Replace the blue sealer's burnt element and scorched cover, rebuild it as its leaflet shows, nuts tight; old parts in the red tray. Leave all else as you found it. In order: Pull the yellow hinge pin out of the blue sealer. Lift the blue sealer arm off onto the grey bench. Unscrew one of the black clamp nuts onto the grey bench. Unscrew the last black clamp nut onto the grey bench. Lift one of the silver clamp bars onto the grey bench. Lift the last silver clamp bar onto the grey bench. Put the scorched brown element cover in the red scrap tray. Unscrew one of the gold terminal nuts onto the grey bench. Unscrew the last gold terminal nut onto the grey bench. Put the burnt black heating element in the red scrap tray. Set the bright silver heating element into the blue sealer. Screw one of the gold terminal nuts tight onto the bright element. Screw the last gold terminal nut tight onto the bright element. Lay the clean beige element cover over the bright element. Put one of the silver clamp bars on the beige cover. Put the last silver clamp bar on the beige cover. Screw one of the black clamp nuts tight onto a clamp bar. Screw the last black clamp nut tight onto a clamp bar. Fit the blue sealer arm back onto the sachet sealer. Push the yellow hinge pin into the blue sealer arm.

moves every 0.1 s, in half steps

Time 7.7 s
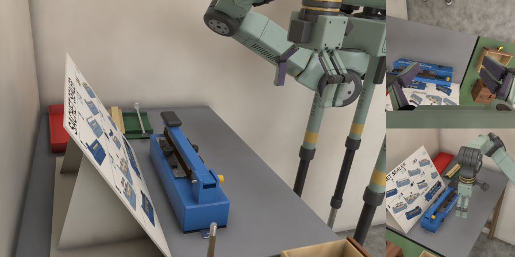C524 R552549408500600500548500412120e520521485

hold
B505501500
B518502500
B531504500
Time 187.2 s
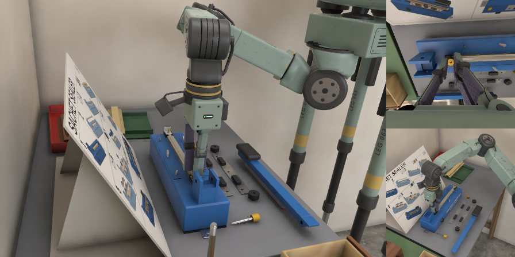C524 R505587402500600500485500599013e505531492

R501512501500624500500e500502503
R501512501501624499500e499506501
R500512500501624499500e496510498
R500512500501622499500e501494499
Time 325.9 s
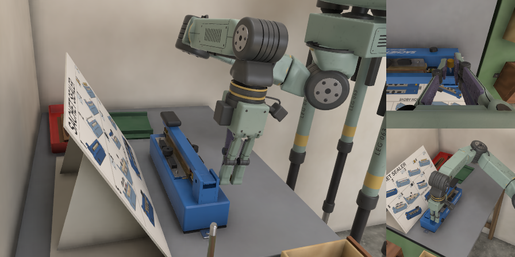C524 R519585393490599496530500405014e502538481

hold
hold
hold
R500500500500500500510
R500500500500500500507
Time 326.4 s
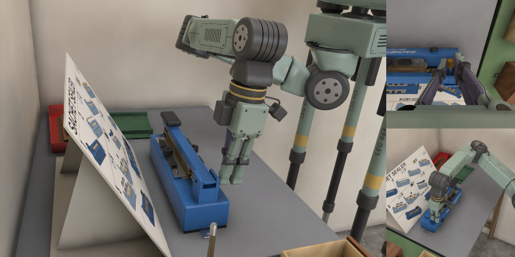C524 R519585393490599496530500405014e502538481

hold
hold
R507500502502500496500
R518502505505500487500
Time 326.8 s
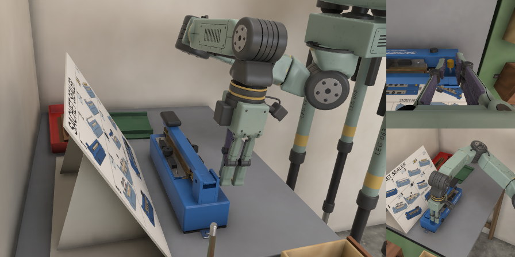C524 R520585393492600497530500405021e502538481

R525502501506500486500
R526502492505500487500
R516502485503500492500
R503502483
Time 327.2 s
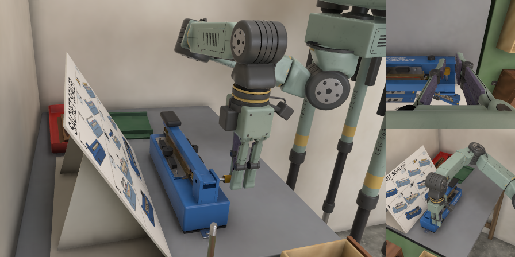C524 R524585391500600500530500405021e501540478

R492500486
R485500490
R480500494
R482500495
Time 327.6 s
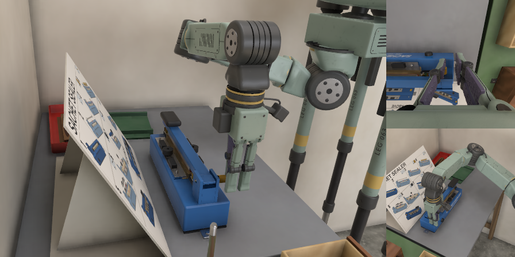C524 R521585389500600500530500405021e501540476

R487500495
hold
hold
hold
R503498503500500500539
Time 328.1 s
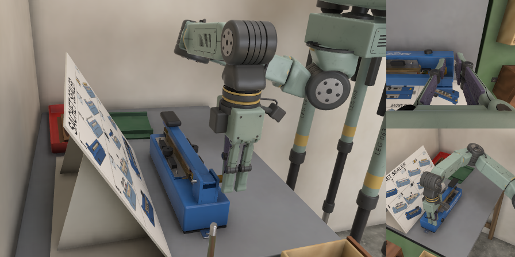C524 R520585389500600500530500405021e501540475

R507494504
R517480512500496500500
R524464519500492500500
R526442527499488501500
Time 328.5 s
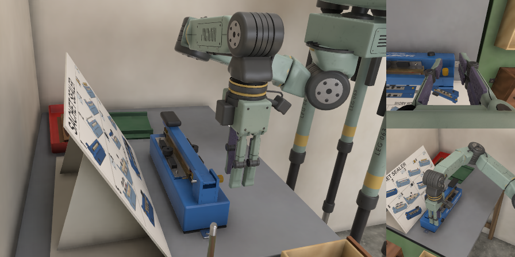C524 R523581391500600500533500406040e502538477

R525428532500486500500
R525424535500484500500
R523428533501484499500
R518444524501488499500
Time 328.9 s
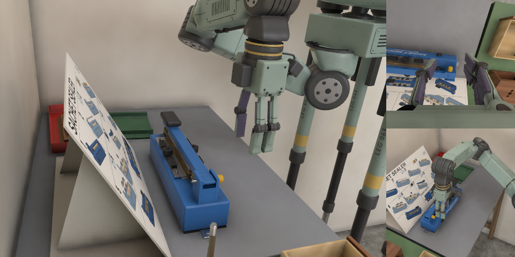C524 R528567397500600499542499409060e504532481

R511466514501492499500
R504484507
R501494501
hold
